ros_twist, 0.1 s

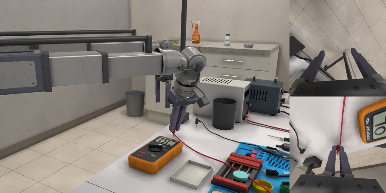R 681 -127 36, -2 32 -95, -100 -7 -1, 9. L 793 170 23, 0 0 -100, 0 100 0, 80. Camera 251 -856 376, 39 88 -27, 91 -41 0

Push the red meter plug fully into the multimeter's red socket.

right_twist: {linear: {x: 0.000, y: 0.000, z: 0.000}, angular: {x: 0.00, y: 0.00, z: 0.00}}
right_gripper: {position: 0.000}
left_twist: {linear: {x: 0.002, y: 0.000, z: 0.006}, angular: {x: 0.00, y: 0.00, z: 0.00}}
left_gripper: {position: 0.080}
